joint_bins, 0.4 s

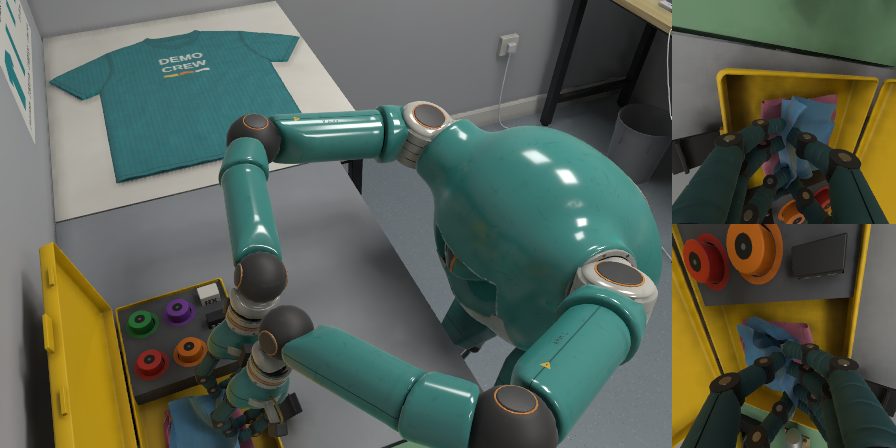R joints 128 45 -83 92 -102 79 85, 616 -15 839, 39 3 -92, -91 14 -39, 0, tips 0 -7 145, 12 7 144, -12 6 147. L joints 133 54 -94 96 -94 65 68, 616 54 830, 36 -10 -93, 92 -9 37, 0, tips 0 10 146, 12 -6 147, -12 -4 147. Torso joints 310. Base. Camera 696 509 1689, -35 -63 -70, -88 48 0

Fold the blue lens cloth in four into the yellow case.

124 128 128 131 128 126 130 0 128 128 128 128 128 128 128 128 128 126 128 128 130 128 127 129 0 128 128 128 128 128 128 128 128 128 128 128 128 128
